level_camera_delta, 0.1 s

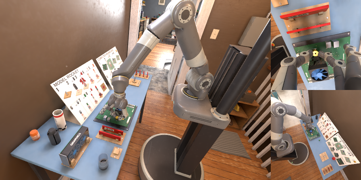R -53 611 597, -4 100 2, -87 -4 49, 14, tips 0 -21 175, 30 97 176, 0 16 177, -30 95 176. Base. Camera 672, 6 55 83, 99 -11 0

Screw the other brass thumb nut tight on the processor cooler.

R500500499500503500486t500523490i500500500m500465481r500499500 B500500500
